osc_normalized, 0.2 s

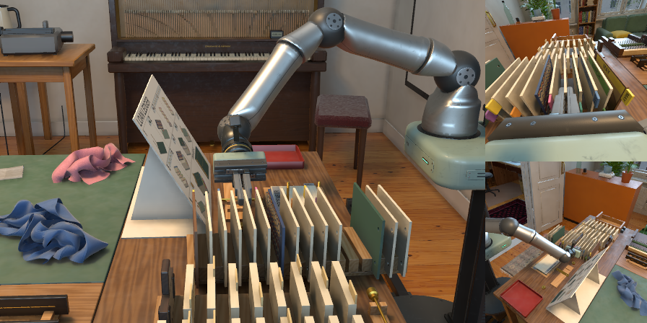R 626 411 108, -6 94 -34, 100 6 0, 4. Base. Camera 689 1434 575, -5 -93 -35, -100 6 1

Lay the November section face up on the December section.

[0.001, 0.000, 0.032, 0.000, 0.000, 0.000, 1.00, 0.000, 0.000, 0.000]
